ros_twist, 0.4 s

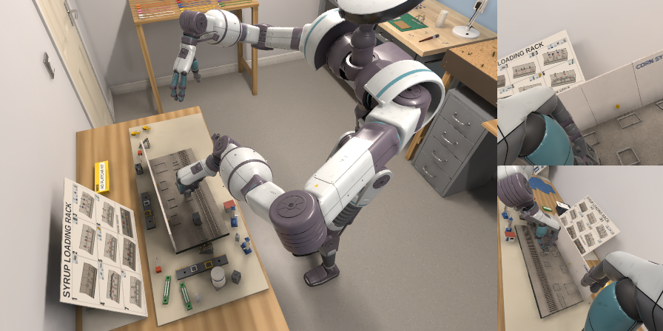R 559 -379 1165, 1 0 -100, 70 71 1, 119, tips 21 -14 152, 30 130 154, 6 130 155. L 668 -22 966, 22 -15 -96, -97 -17 -20, 6, tips 22 -38 153, 24 -74 156, 9 -55 81. Base. Camera 691 805 1958, -21 -64 -74, -95 32 -1

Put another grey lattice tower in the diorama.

right_twist: {linear: {x: 0.000, y: 0.000, z: 0.000}, angular: {x: 0.00, y: 0.00, z: 0.00}}
right_gripper: {position: 0.119}
right_thumb: {thumb_x: 0.000, thumb_y: 0.000, thumb_z: 0.000}
right_index: {index_x: 0.000, index_y: 0.000, index_z: 0.000}
right_middle: {middle_x: 0.000, middle_y: 0.000, middle_z: 0.000}
left_twist: {linear: {x: 0.000, y: -0.001, z: -0.007}, angular: {x: 0.00, y: 0.00, z: 0.00}}
left_gripper: {position: 0.000}
left_thumb: {thumb_x: 0.000, thumb_y: 0.000, thumb_z: 0.000}
left_index: {index_x: 0.000, index_y: 0.000, index_z: 0.000}
left_middle: {middle_x: 0.000, middle_y: 0.000, middle_z: 0.000}
cmd_vel: {linear: {x: 0.000, y: 0.000}, angular: {z: 0.000}}
